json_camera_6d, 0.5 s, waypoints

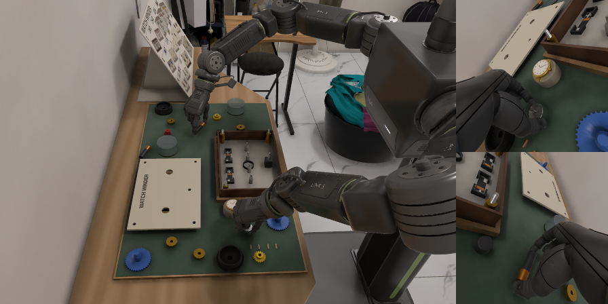R -89 -80 1123, -3 75 66, -45 58 -68, 33, tips 13 7 104, 13 68 105, 6 37 54, -8 34 49, -18 34 44. L 45 176 842, -3 75 67, 96 22 -20, 11, tips 13 -22 105, 13 -55 106, 6 -38 54, -8 -35 48, -18 -35 44. Base. Camera 1539, 3 -75 -67
{"right": {"position": [-0.089, -0.080, 1.123], "rotation": [0.891, 0.322, -0.320, -0.453, 0.581, -0.676], "gripper": 0.033, "thumb": [0.013, 0.007, 0.104], "index": [0.013, 0.068, 0.105], "middle": [0.006, 0.037, 0.054], "ring": [-0.008, 0.034, 0.049], "little": [-0.018, 0.034, 0.044]}, "left": {"position": [0.045, 0.176, 0.842], "rotation": [0.294, -0.631, 0.718, 0.955, 0.215, -0.202], "gripper": 0.011, "thumb": [0.013, -0.022, 0.105], "index": [0.013, -0.055, 0.106], "middle": [0.006, -0.038, 0.054], "ring": [-0.008, -0.035, 0.048], "little": [-0.018, -0.035, 0.044]}, "base": [0.000, 0.000, 0.000]}

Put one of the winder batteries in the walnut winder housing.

{"right": {"position": [-0.088, -0.093, 1.112], "rotation": [0.655, 0.518, -0.550, -0.755, 0.424, -0.499], "gripper": 0.039, "thumb": [0.013, 0.004, 0.104], "index": [0.013, 0.074, 0.105], "middle": [0.006, 0.037, 0.059], "ring": [-0.008, 0.035, 0.052], "little": [-0.017, 0.033, 0.046]}, "left": {"position": [0.045, 0.176, 0.842], "rotation": [0.294, -0.631, 0.718, 0.955, 0.216, -0.202], "gripper": 0.000, "thumb": [0.013, -0.031, 0.102], "index": [0.014, -0.047, 0.104], "middle": [0.005, -0.037, 0.055], "ring": [-0.008, -0.035, 0.048], "little": [-0.018, -0.035, 0.044]}, "base": [0.000, 0.000, 0.000]}
